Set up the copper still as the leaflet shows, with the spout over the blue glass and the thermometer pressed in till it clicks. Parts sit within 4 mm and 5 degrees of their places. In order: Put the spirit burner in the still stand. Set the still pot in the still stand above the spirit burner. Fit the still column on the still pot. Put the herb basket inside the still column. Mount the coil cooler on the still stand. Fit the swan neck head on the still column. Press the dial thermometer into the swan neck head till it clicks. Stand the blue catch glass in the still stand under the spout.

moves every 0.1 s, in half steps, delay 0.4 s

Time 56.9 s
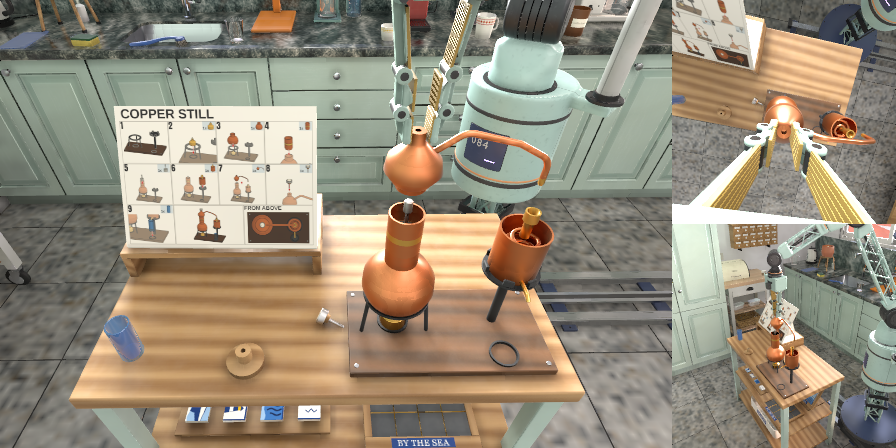C540 R529560375501600502600499508023e583420462

R499500498
hold
R500502500
R500506500502500499500
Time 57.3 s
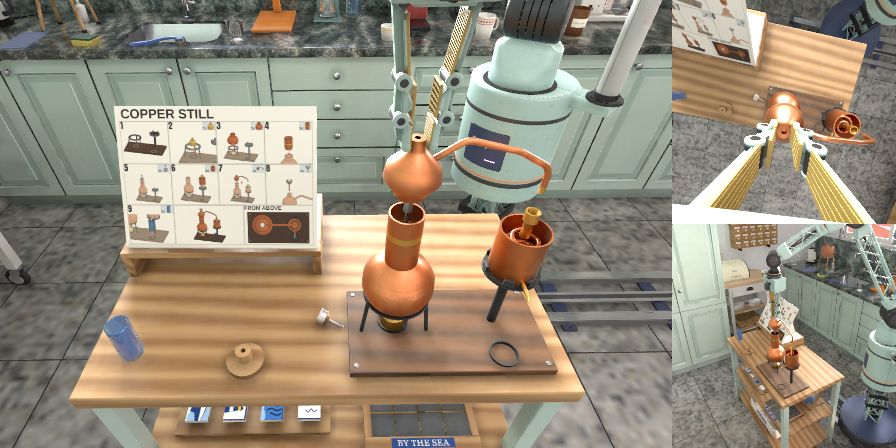C540 R528561374500600500600500508023e583421462

R500512500
R499518498503500501500
R500524500
R500530500
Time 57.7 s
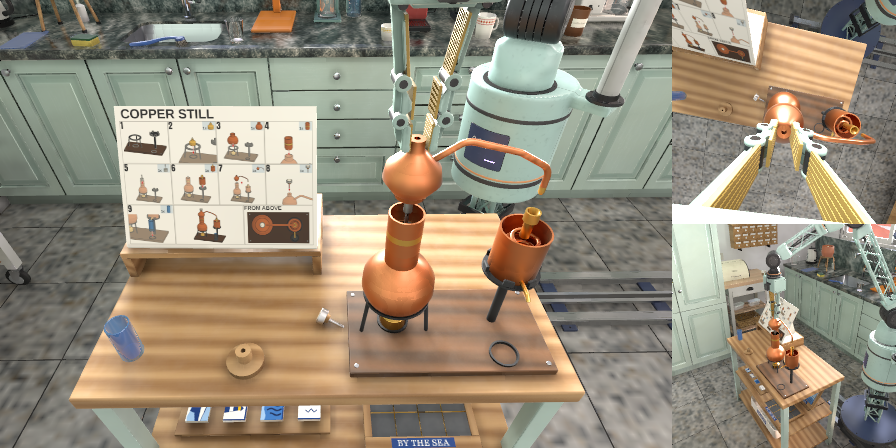C540 R528562373500600500600500508023e583421461

R500532500
R500528500
R500520500
R498514501
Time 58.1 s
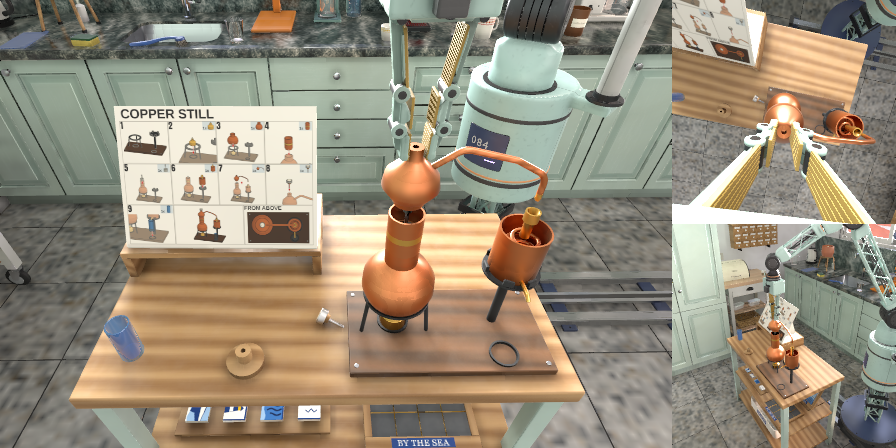C540 R528566373500600502600500508023e582422459

R500510500500500500513
R500506500
hold
hold
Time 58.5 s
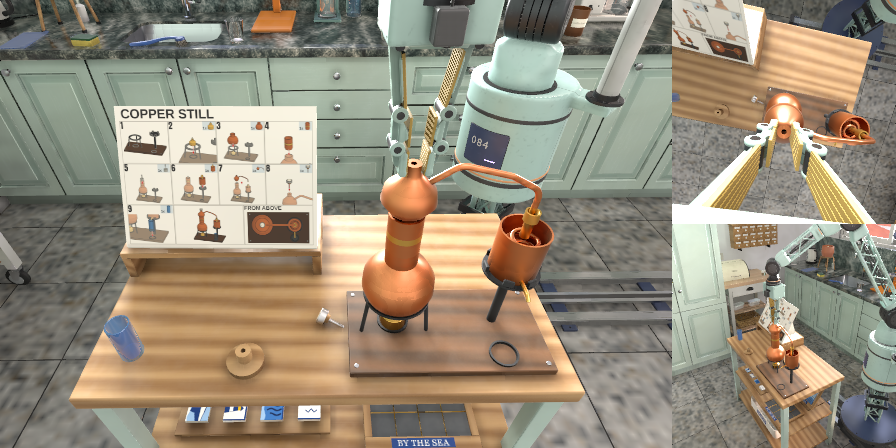C540 R528572373500600502600500508023e581424457

hold
hold
hold
hold
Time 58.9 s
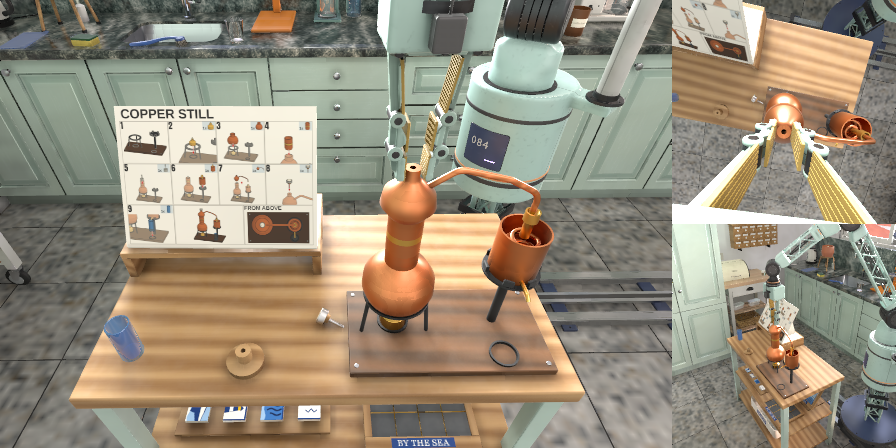C540 R528573373500600502600500508034e580425456

R500488500
R498474501
R487462501498496497500
R469462502494488494500
R438474505490480492500
R410492510487474489510
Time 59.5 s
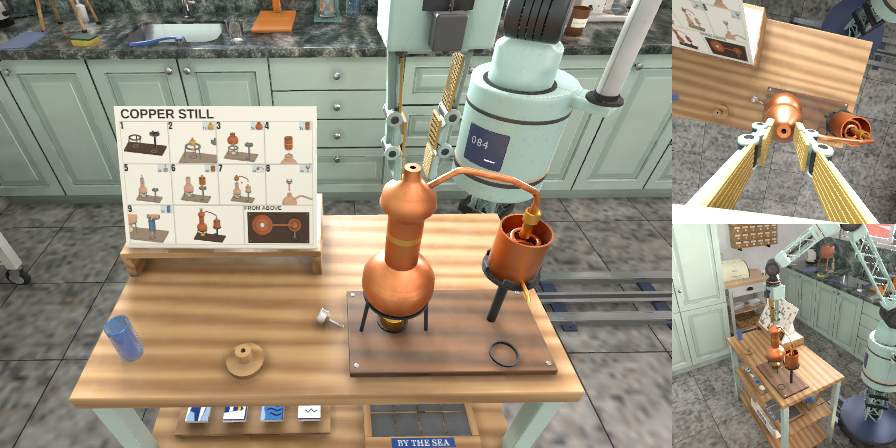C540 R528572373500600502600500508036e580424457

R396520509486470488500
R398544510485468486500
R415570507484468489500
R432590504482468490500
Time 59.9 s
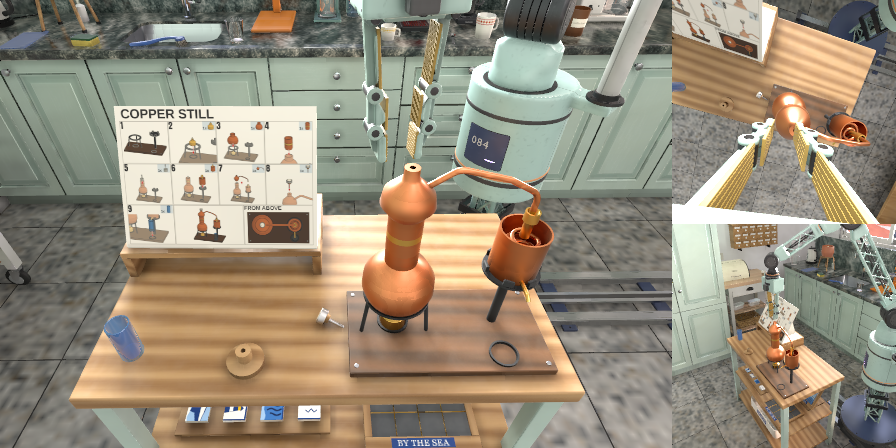C540 R522565374503600498599498516036e578423460

R451604504482468490500
R462610502482468490500
R471612501482470490500
R478614502483470491500
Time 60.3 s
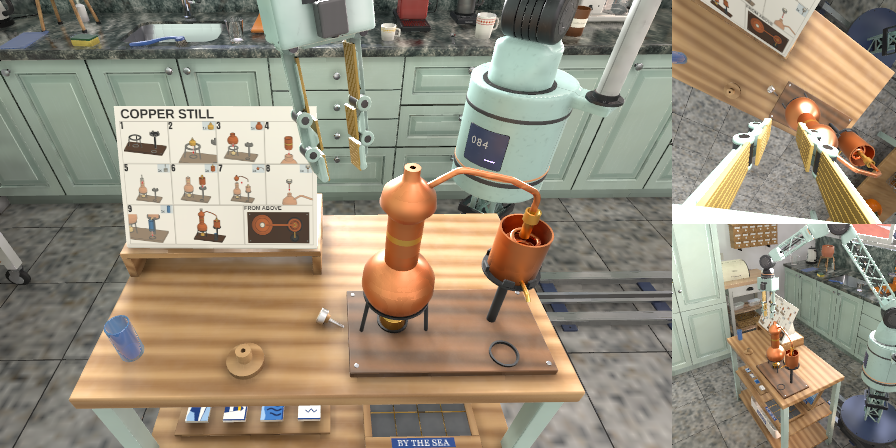C540 R500576376516598489590490542046e559432459

R483616503483470491500
R487616501482468490500
R487614501482468490500
R491616501482470490500
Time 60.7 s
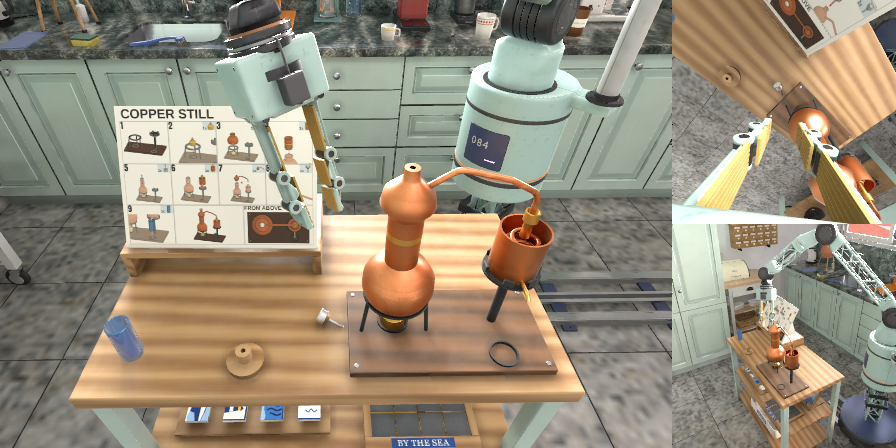C540 R492598376528594483577489563046e541446455

R494616501484470489500
R497614502484470489500
R497606499485472490500
R500592500486476492500
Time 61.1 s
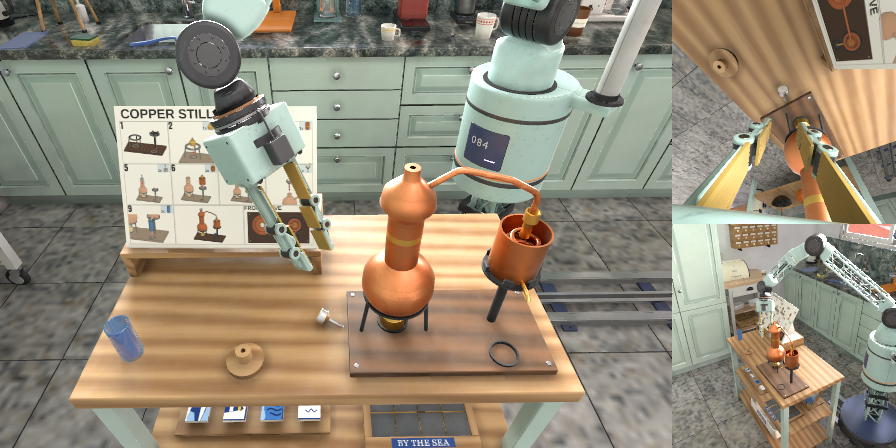C540 R489622377541589480558492581046e525465449

R500566500490484495500
R501542502492490498500
R501516502496496500500
R500506500
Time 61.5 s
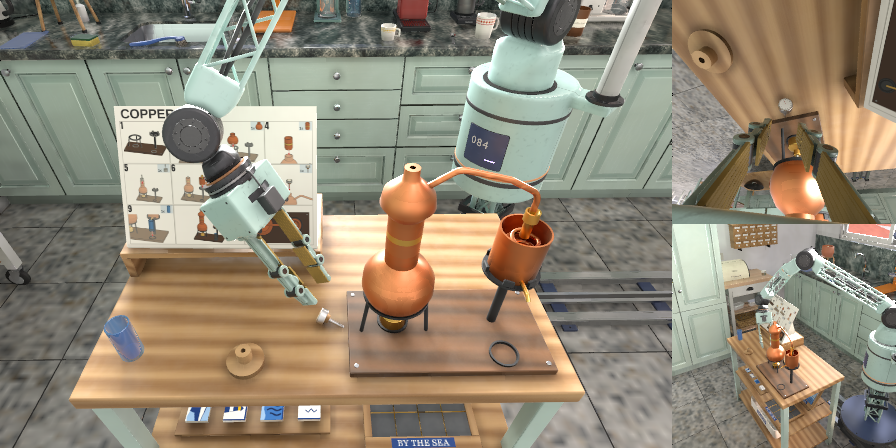C540 R488645377553583481538497592046e511489443

hold
hold
R503508498
R506518499
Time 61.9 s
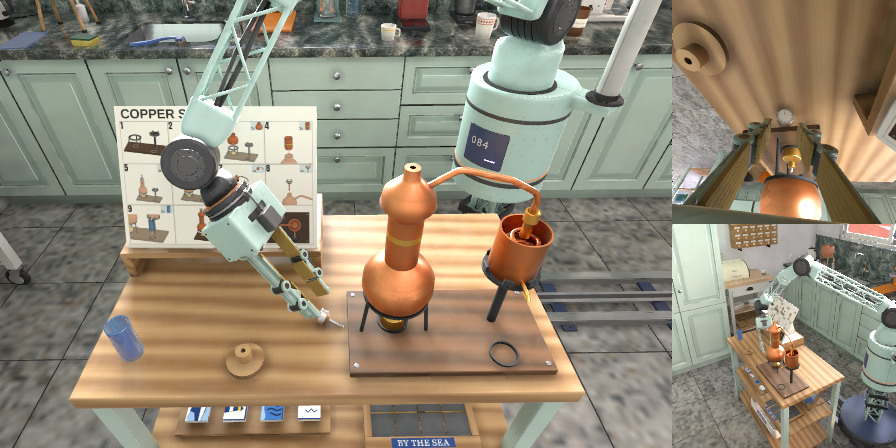C540 R488653377556581482531500595046e506500442

R510532497
R511540496
R511536496
R508524498
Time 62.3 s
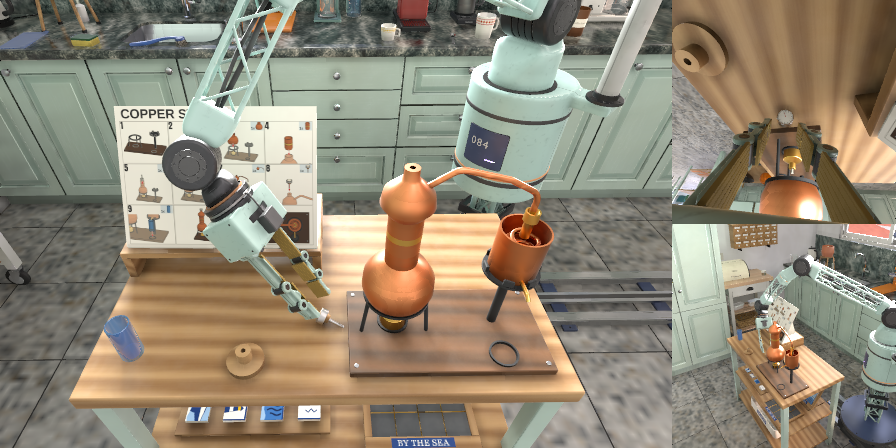C540 R488654377556581481532500595046e506500441

R504512500
hold
hold
R498498501500498500460
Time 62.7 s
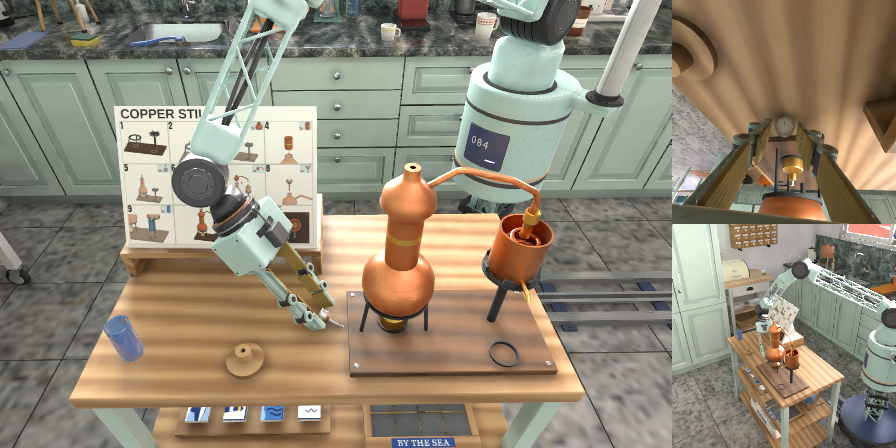C540 R491662376556581482532500595046e506504439

R498500501500498500460
R500500500500500500460
R500500500500500500464
R500500500
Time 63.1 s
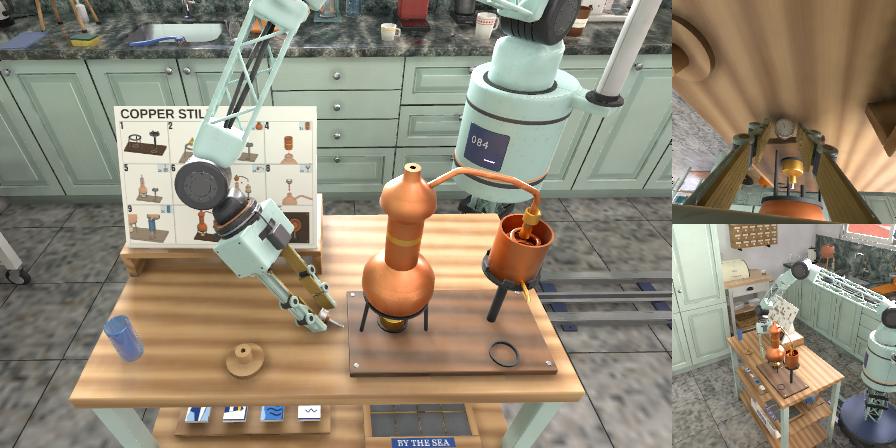C540 R491663376556581481532500595046e506505439

hold
hold
hold
R498490501
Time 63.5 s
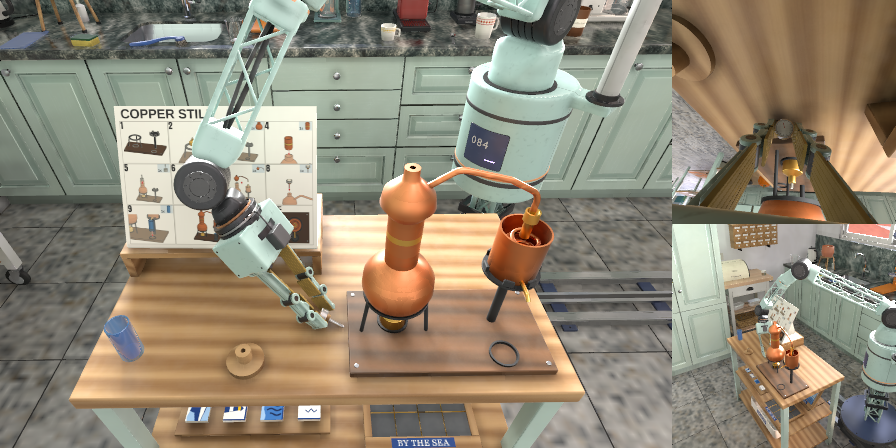C540 R491663376556581482531500595032e505505439

R494476501501502502500
R489456504505504509500
R487438506511508514500
R489414504517512520500
R495398503519512524500
R503388501523512526500
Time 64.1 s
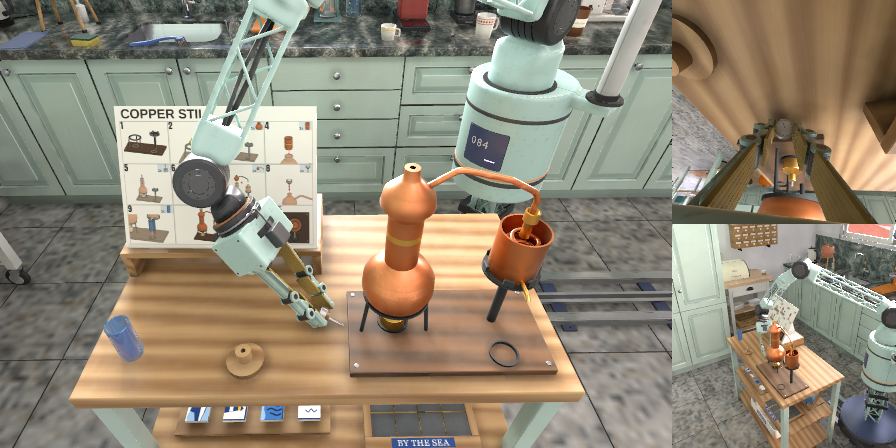C540 R491661376556581482531500595032e506503439

R511388498524514528500
R517388497525514527500
R521388499524514525500
R524388497524514525500
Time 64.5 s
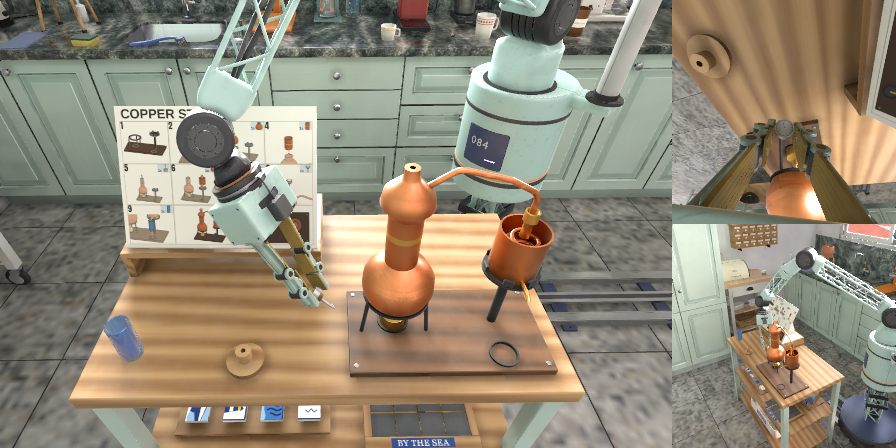C540 R488644377543589485540496592032e515484442

R527390495524514525500
R531392493523514526500
R533392492523514526500
R536392494524514525500
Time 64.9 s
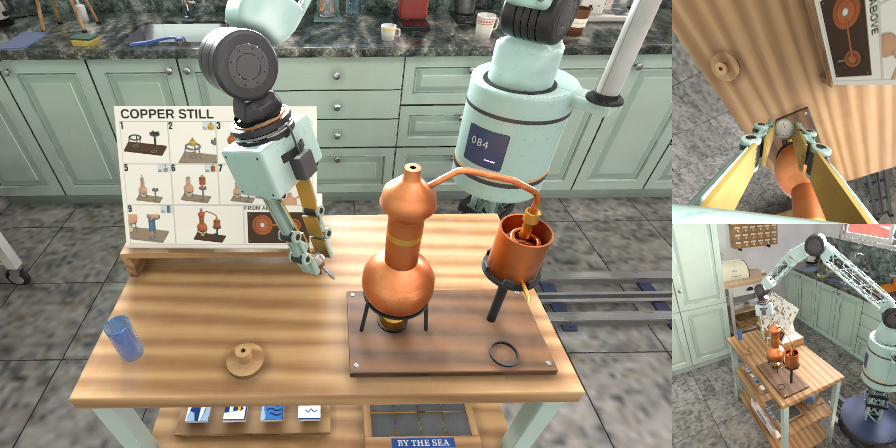C540 R491621377524597495551492585032e535461443

R538394493525514527500
R541396491525516527500
R546396491524516528500
R550400491524516525500
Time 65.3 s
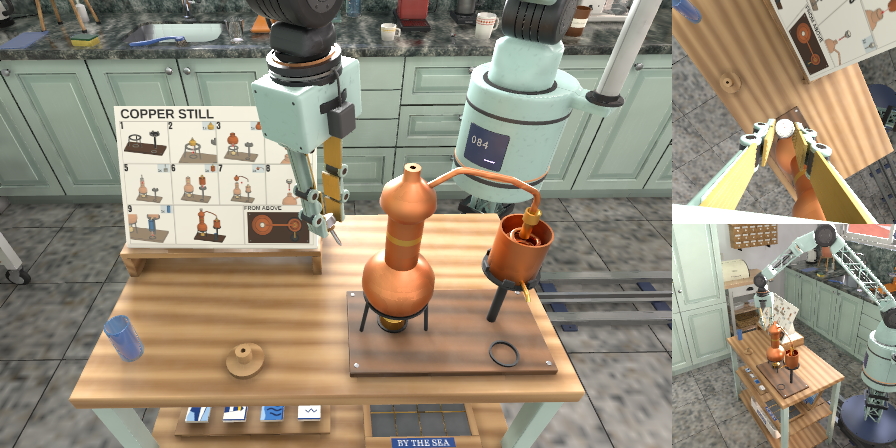C540 R497598376506600507562491578032e554445444

R559408490524516525500
R571420485524516525500
R581436486524514525500
R578460486522512522500
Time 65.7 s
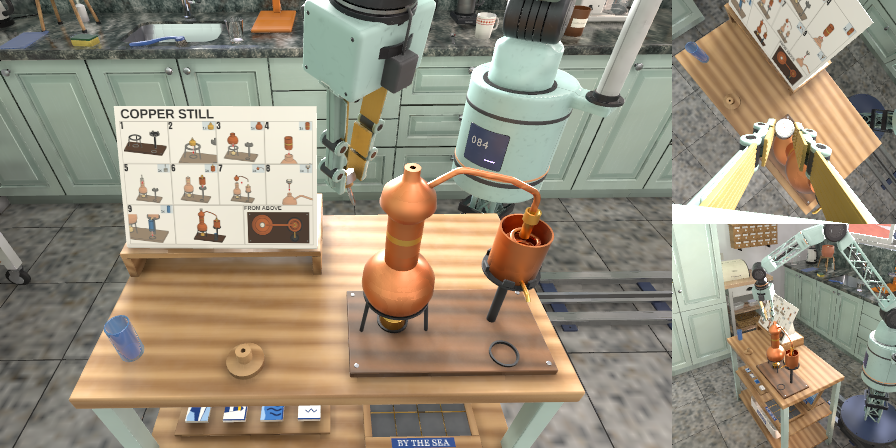C540 R506575375489597523572492569032e571437443

R567482487518510517500
R543504490513508511500
R523514495509506506500
R506514499
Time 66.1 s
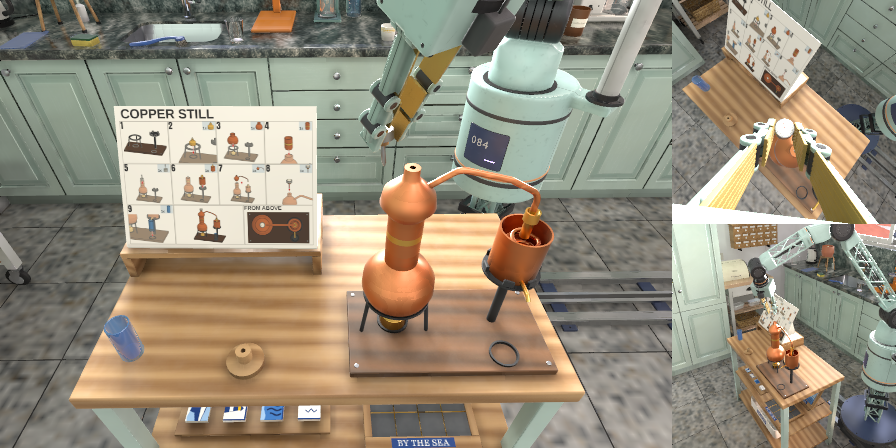C540 R520558372475589538580497560032e585434439

hold
hold
hold
R502500499502500503500
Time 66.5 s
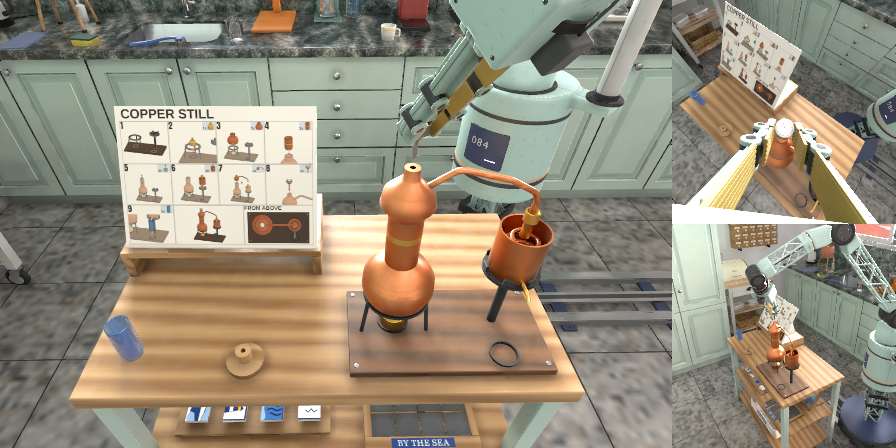C540 R530557371469582547583500555032e592438432

R502498499505500509500
R503498498507498512500
R502498499507498512500
hold
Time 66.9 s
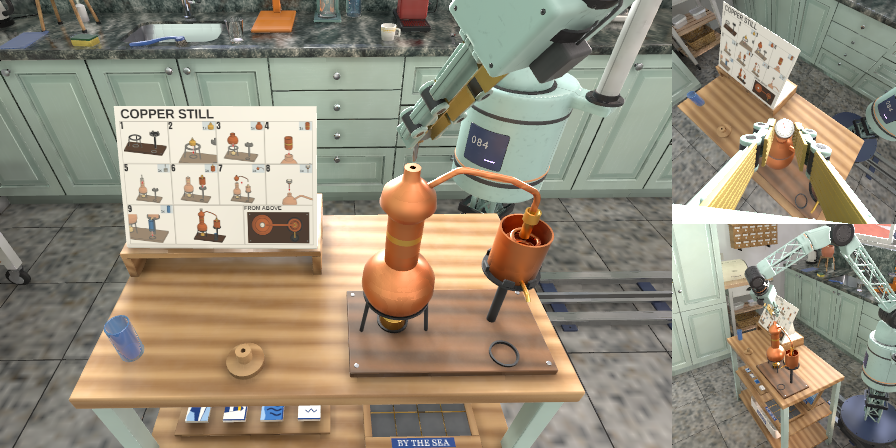C540 R530558371469582548584500555032e591438431

R500500500
R500500500
hold
hold
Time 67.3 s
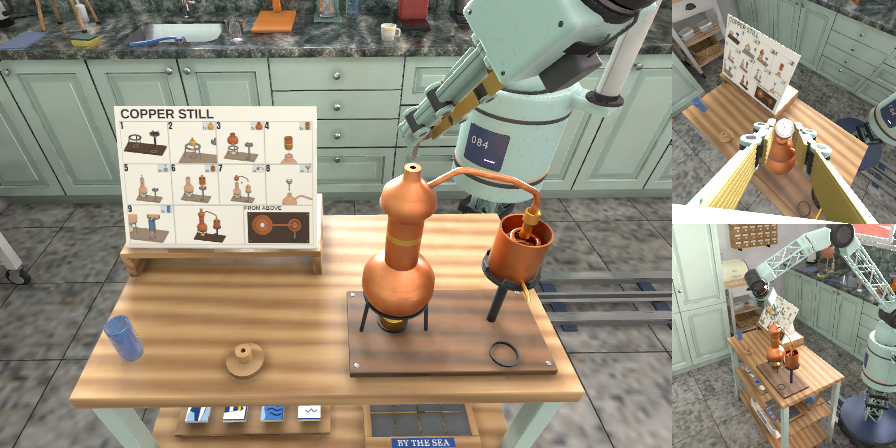C540 R530558370464579550583503555032e594440429

R500504500
R500506500499500498500
R500508500
R498510501499500498500
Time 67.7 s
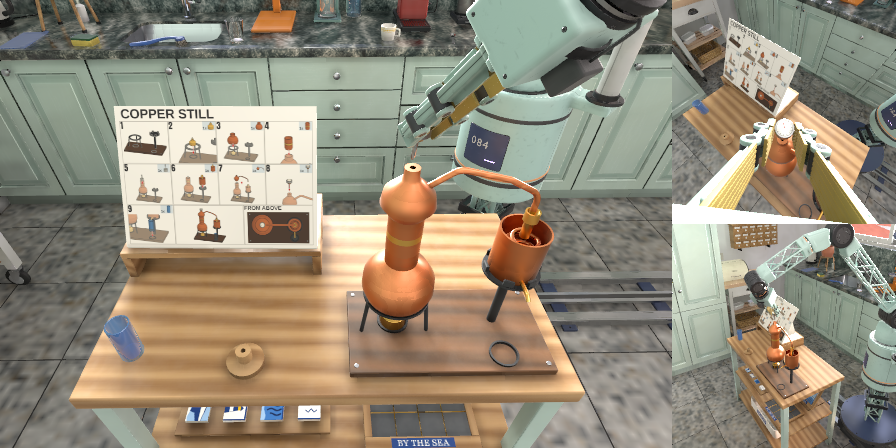C540 R530558370463578551583504555032e594440428

R498516501499500498500
R500522500
R499524498
R498532497
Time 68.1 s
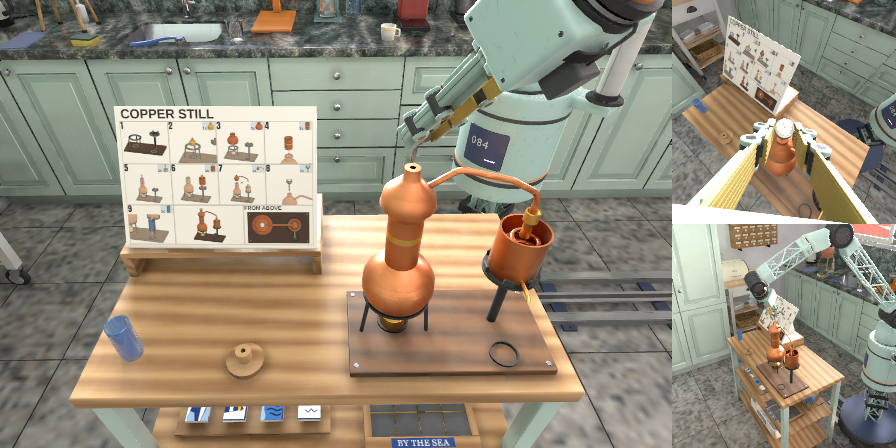C540 R530559370463578551583503555032e594440428

R493554497
R489572497
R488562503
R497528499
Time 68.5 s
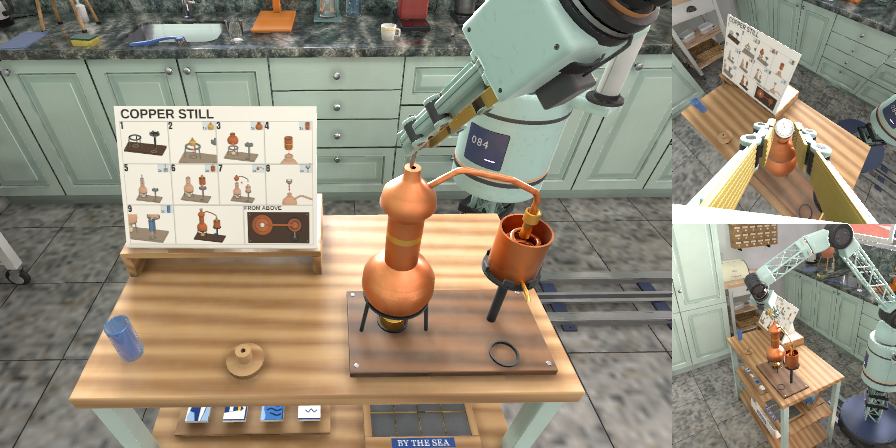C540 R530561370463578551583503555032e593441427

R497516499
R497512499497498499519
R497506499
R498496501
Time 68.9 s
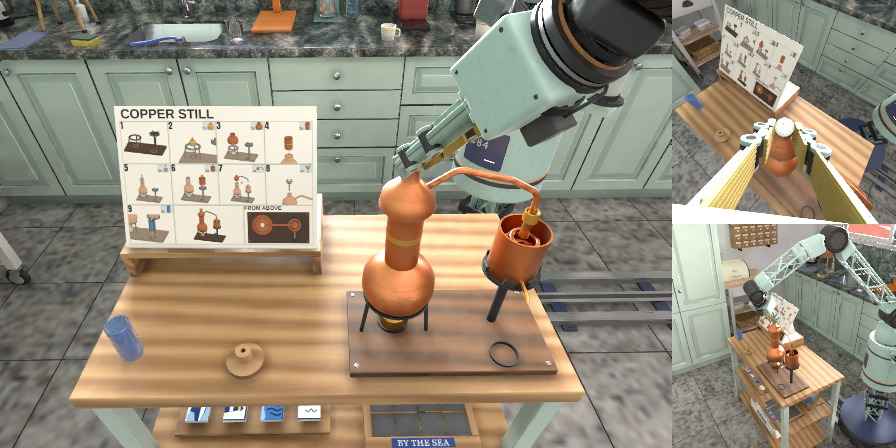C540 R529570370464578552584502555032e591445423

R501486502
hold
hold
hold
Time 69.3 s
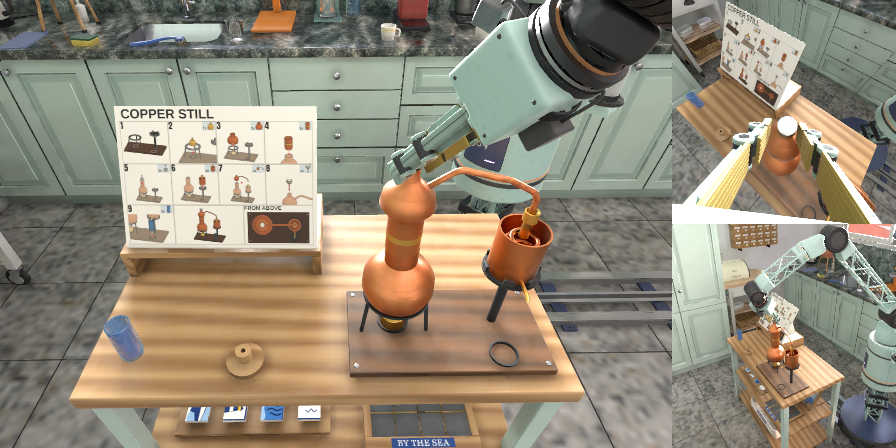C540 R529571370464578551583503556051e591445423

hold
hold
R500486500
R500472500
R497450499499498498500
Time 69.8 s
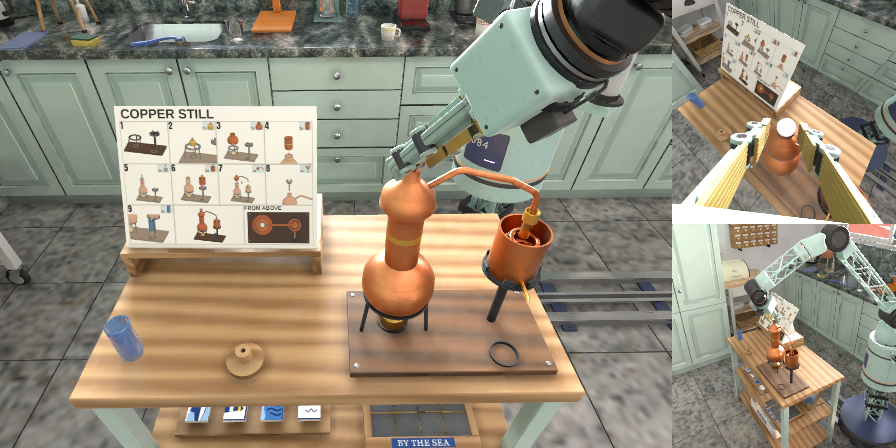C540 R529570370464578550583503556051e592444424

R490440499498496497515
R466448497498494497500
R438472493498492497500
R409504489499488494500
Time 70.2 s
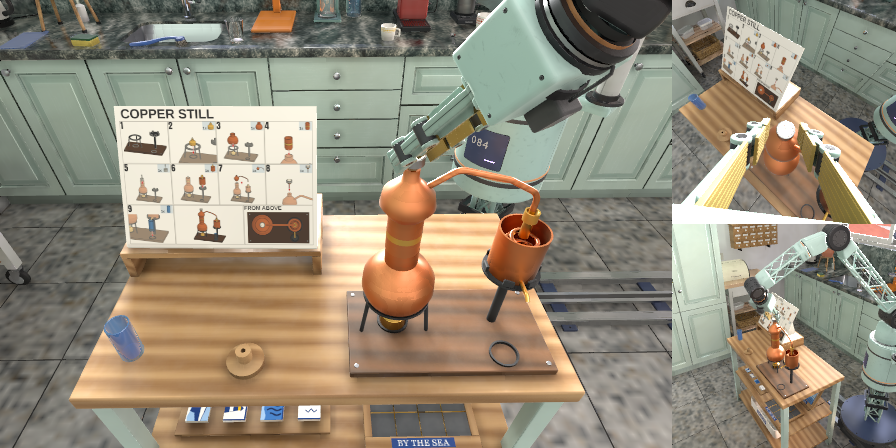C540 R529566370464578550583503556051e592443425

R398524489496486493500
R393542490494484494500
R395550489495482496500
R397554488495482496500
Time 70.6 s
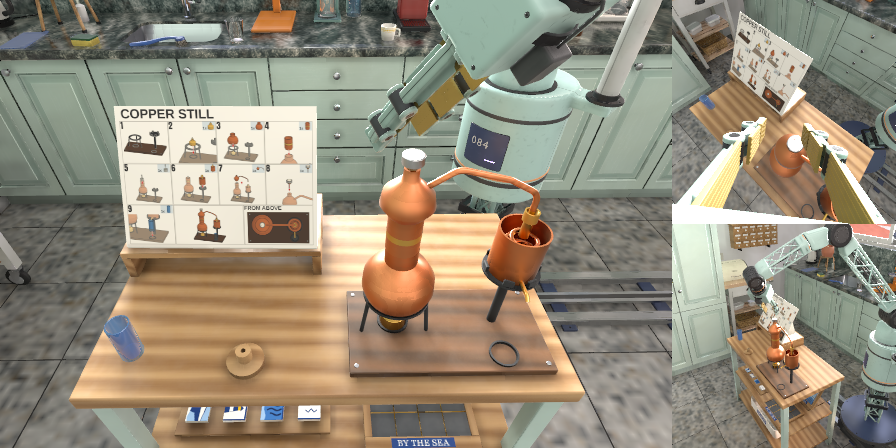C540 R520557369464581547580501560066e590440430

R398558487492482495500
R399560488492482495500
R402562489492482495500
R404564488492482495500
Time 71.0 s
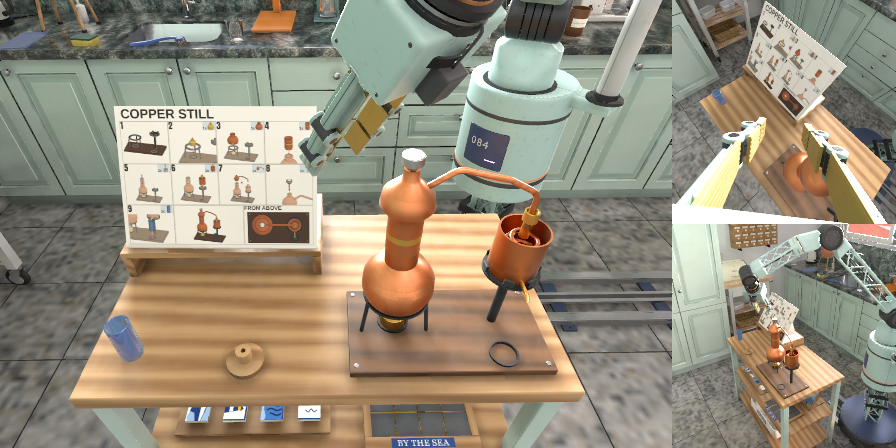C540 R498565366464584541573498568066e578445429

R405564490491482496500
R402564489491482496500
R402566489493482497500
R404568488493482497500
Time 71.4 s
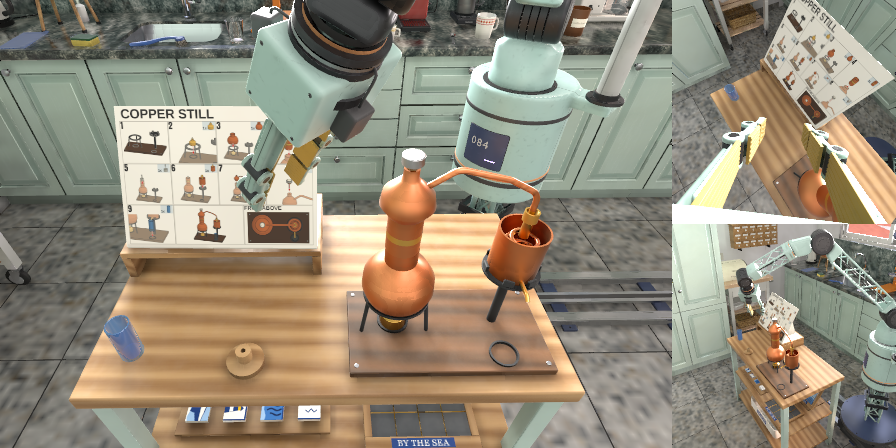C540 R480576364465587536566496575066e564453427

R407568489491482496500
R405566490491482496500
R405570490492482495500
R407572489492482495500
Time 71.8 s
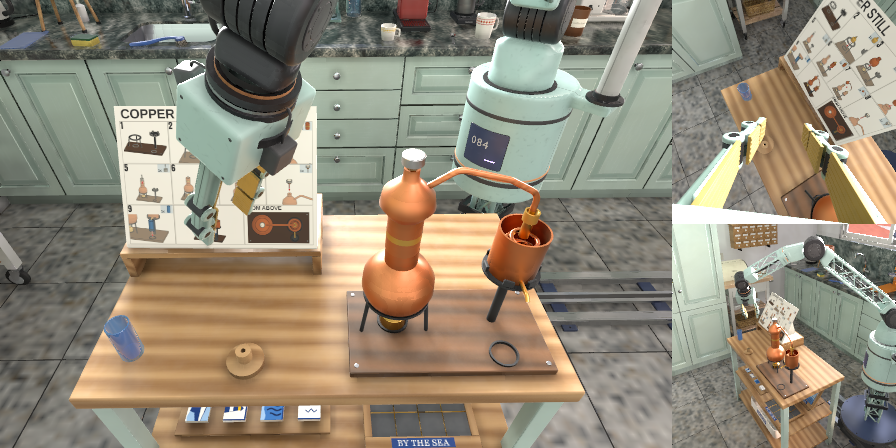C540 R457590362466590528556495583066e551464425

R405572490491484496500
R407572489491484496500
R409576489491482496500
R411576488492482498500
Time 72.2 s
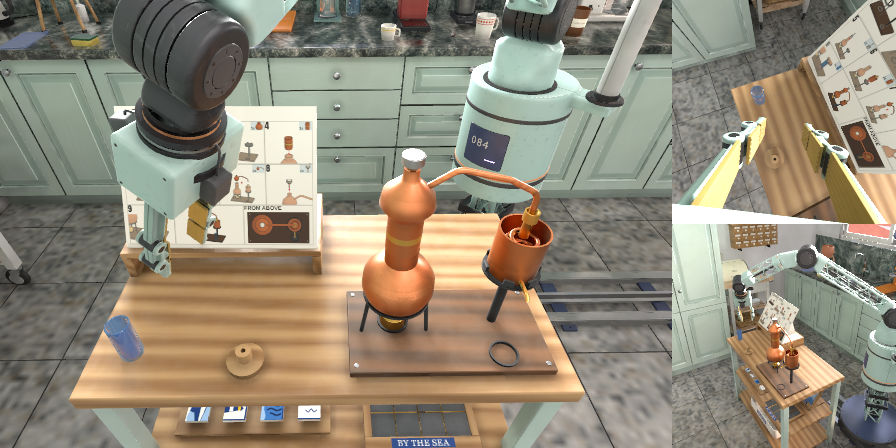C540 R438604360469593521546495589066e537477425

R413576492492484498500
R422578491493484497500
R435574493493486497500
R458558493493490500500
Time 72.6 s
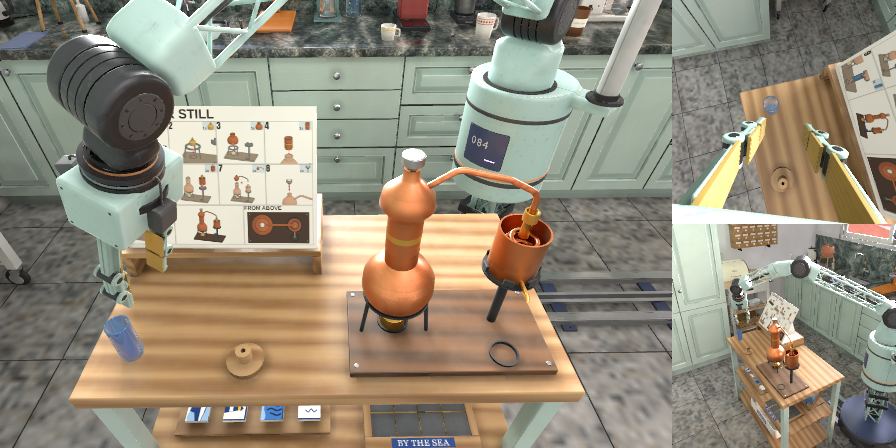C540 R419619358472595514535497594066e523496425

R479542496494494501500
R493518497
R499508498499498503500
hold
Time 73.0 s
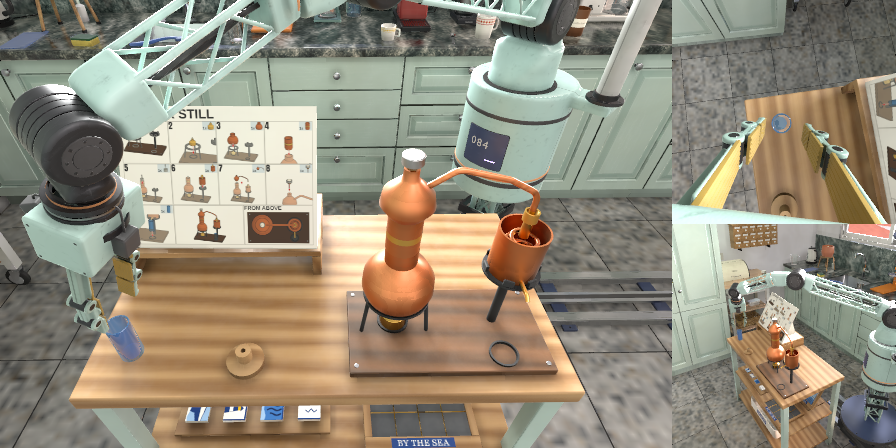C540 R405633356476597508526498597066e511519426

hold
R500510500
R499524498
R499542498
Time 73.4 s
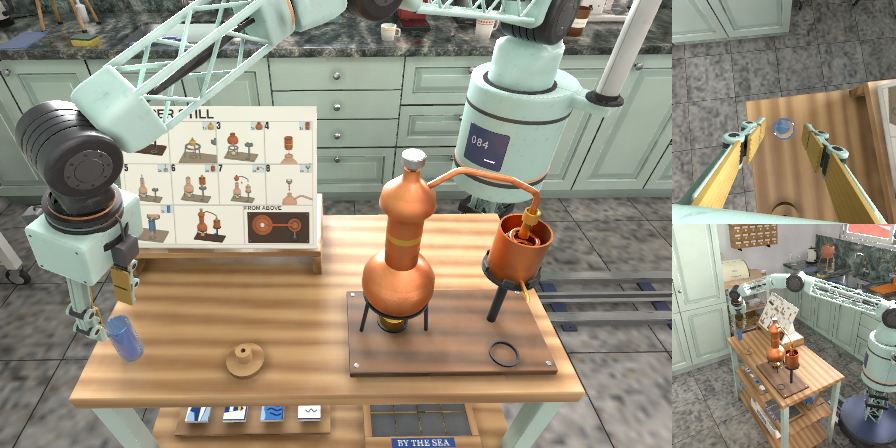C540 R403637356475597506524500597066e509523426

R500552500500500500460
R500544500498500501460
R500530500498500501460
R500512500500500500460
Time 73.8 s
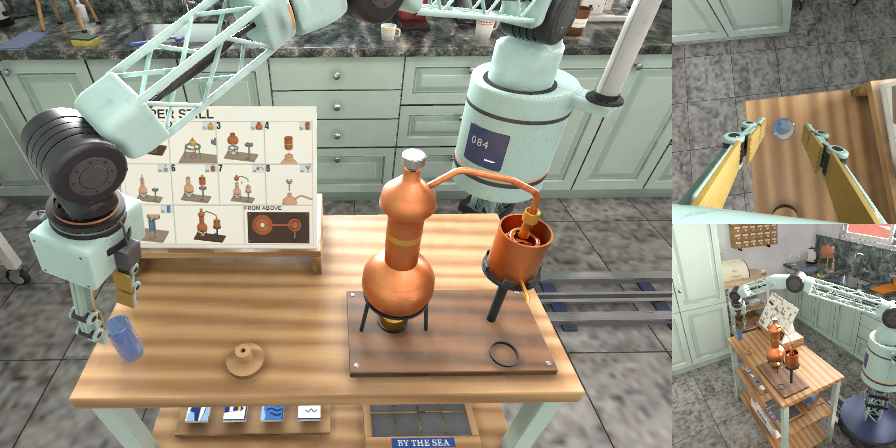C540 R403640356475597506524500597066e509524426

R500506500500500500460
R500502500500500500460
R500502500500500500490
R499502498500500500490
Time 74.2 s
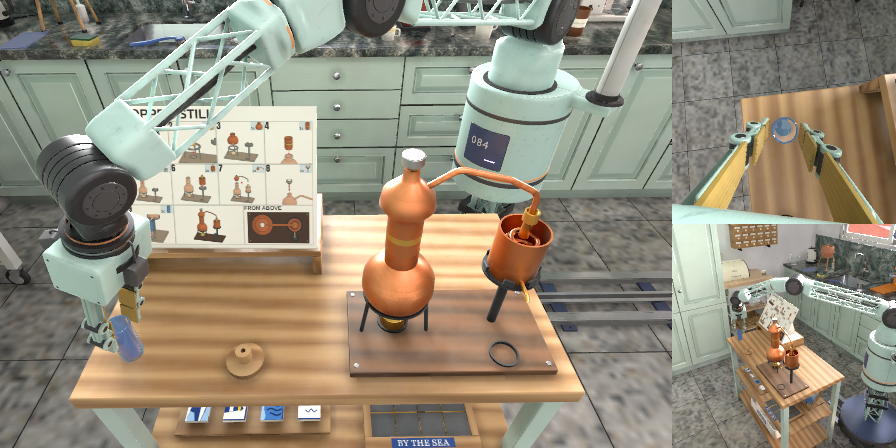C540 R403648356475597506524500597053e508529425

R500502500500500500490
hold
hold
R500490500
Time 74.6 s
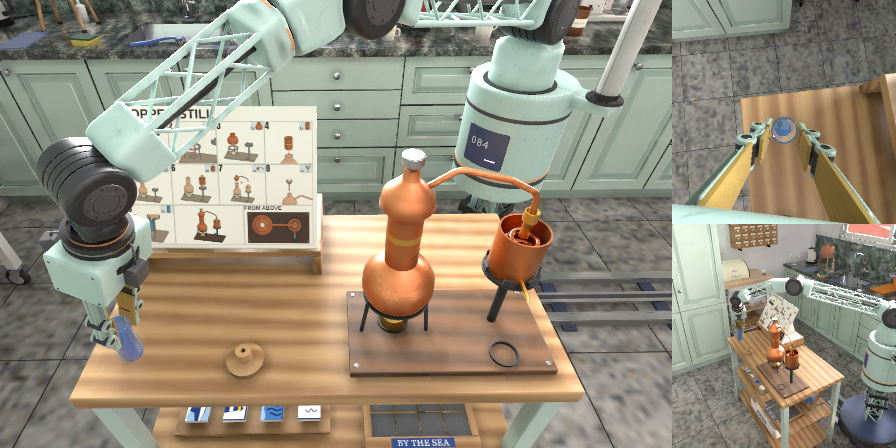C540 R403649356475597506524500597041e508530425

R503478498
R520460495500502500500
R541452491500506500500
R571448485500510500500
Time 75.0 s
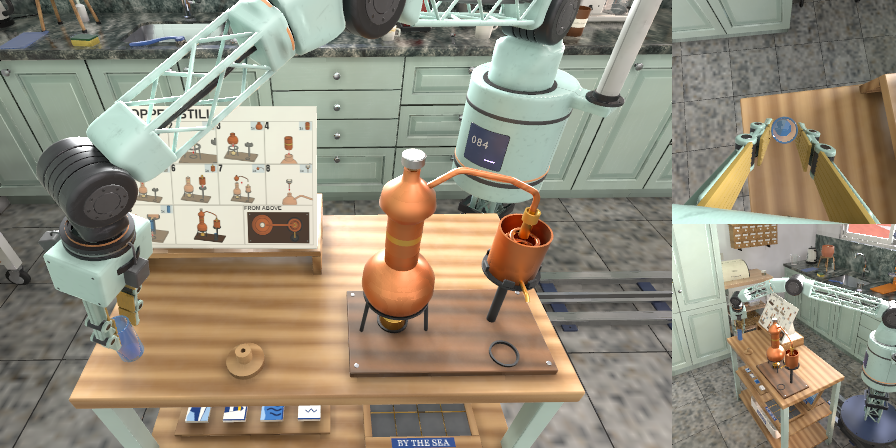C540 R403649356475597506524500597041e508529425

R591456480502514499500
R604466479503514498500
R609474476502514496500
R610480478502514496500
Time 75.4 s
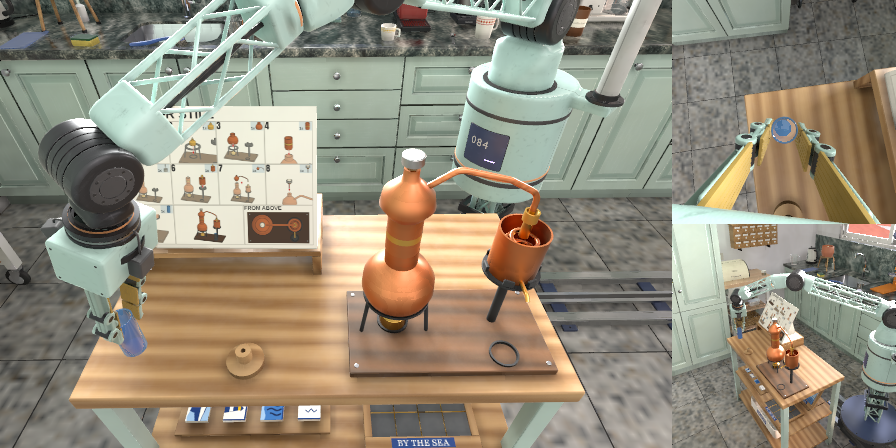C540 R409641354474596506526501596041e511521425

R609484476502514496500
R611486475502512496500
R611486475502512496500
R610488478502514496500
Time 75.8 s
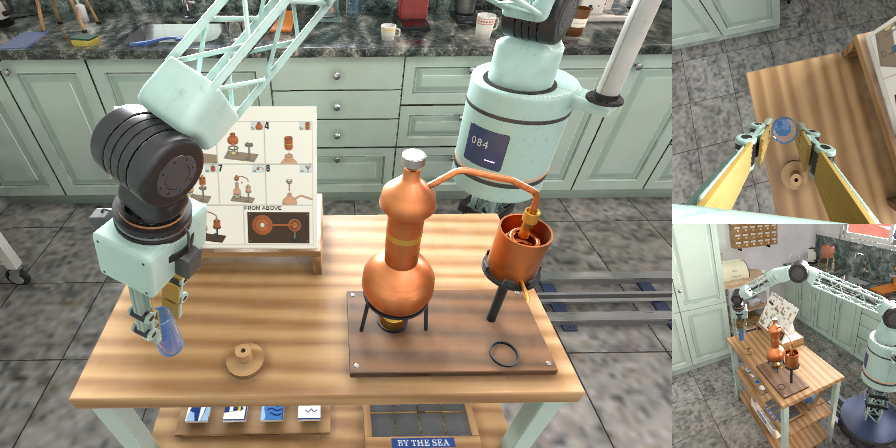C540 R431634350474596508536502593041e523502421

R609492476502514496500
R611494475501514495500
R611492475501514495500
R611494475501514497500
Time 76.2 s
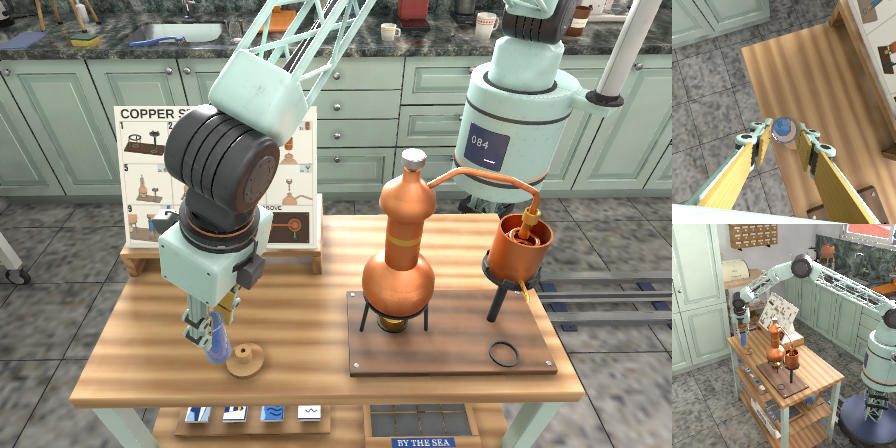C540 R454631345475596511544502590041e536491417

R611494475501514497500
R611494475502514496500
R609496476502514496500
R612498477502514496500
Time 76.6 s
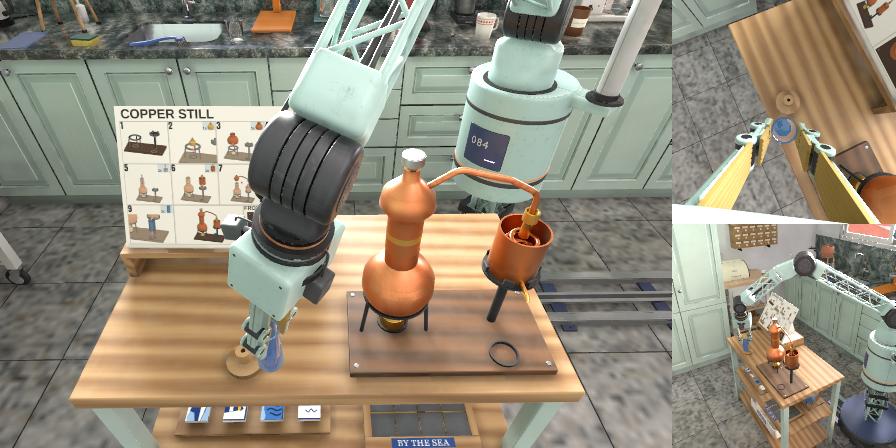C540 R477630340477596513552501585041e548484412

R613496478501512497500
R612498481501512497500
R612500484501514497500
R611502487501514497500
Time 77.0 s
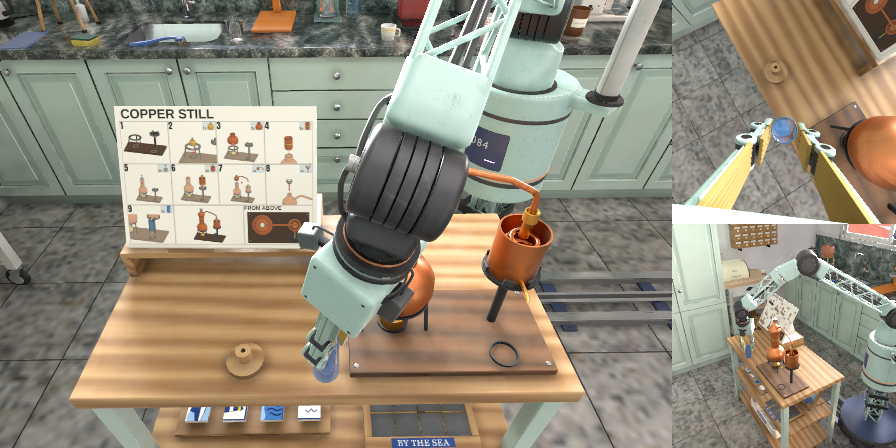C540 R501629335478596516561501579041e561479408

R612502488501512497500
R614502495501512497500
R613506497501514497500
R613510505502514496500
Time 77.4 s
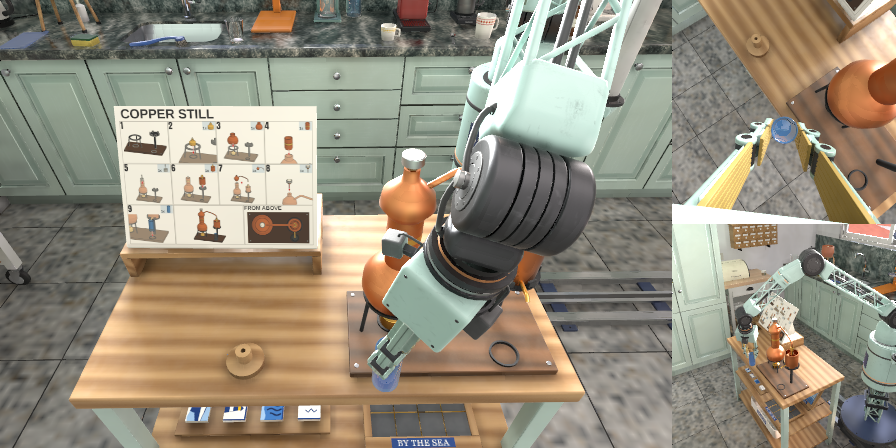C540 R524628331480596517568501573041e574475404

R610514513502514496500
R609518525500514496500
R602522537500514496500
R589528554502512496500
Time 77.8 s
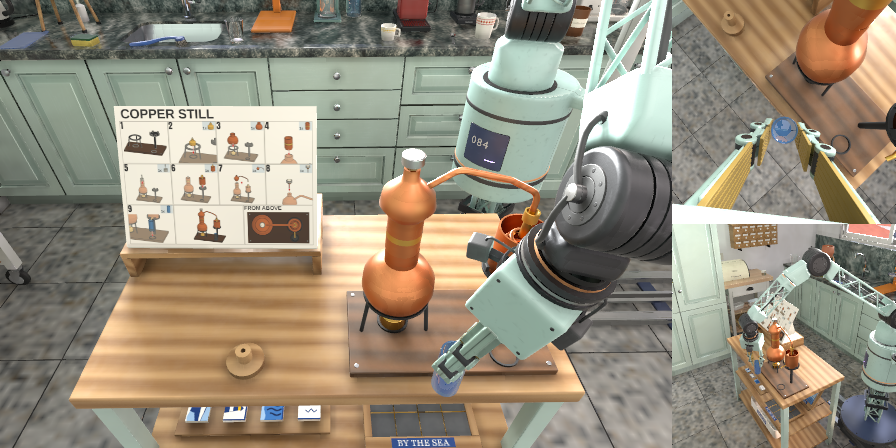C540 R548629330481596519574502567041e588472401

R571536567502512496500
R547536574502512496500
R525532569502510496500
R509522550502508496500
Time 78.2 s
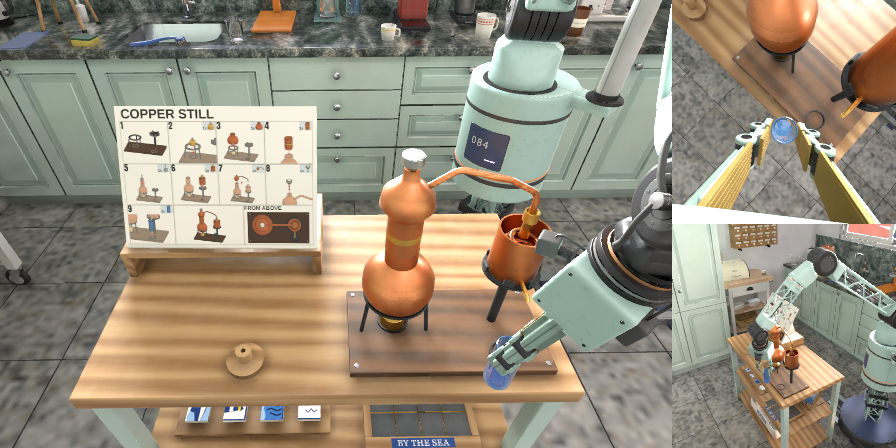C540 R568633335483597520580502560041e599469401

R501516532
R498506515
R499502505502502499500
hold
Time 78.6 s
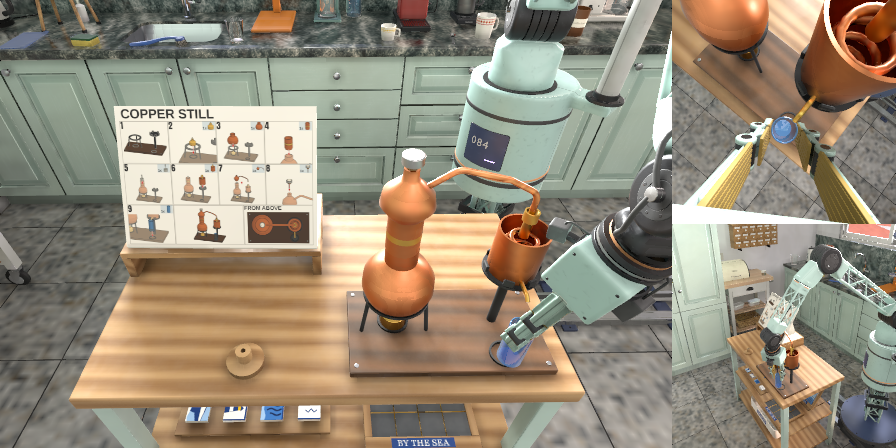C540 R579640349485597521584501554041e604465402

hold
R500506500
R500512500501500502500
R502516499
